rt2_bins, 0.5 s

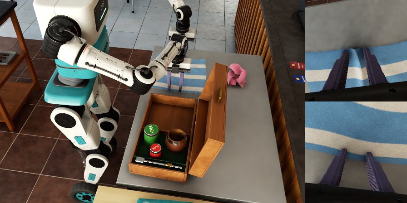R 449 24 13, 0 0 -100, 100 -7 0, 41. L 466 280 13, 0 0 -100, 100 -6 0, 32. Base. Camera 451 -1074 973, -7 72 -69, 99 10 0

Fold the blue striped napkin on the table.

0 128 128 128 128 128 128 212 128 128 128 128 128 128 213 128 128 128
